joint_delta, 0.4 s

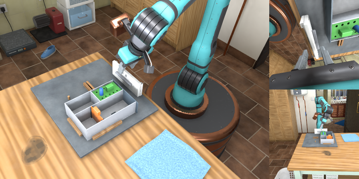R joints -20 -8 108 -23 86 106, 554 86 97, 5 -40 -92, 99 12 0, 40. Camera 920 652 659, -42 -58 -70, -84 53 6

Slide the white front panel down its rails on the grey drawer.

R499502511500490505460
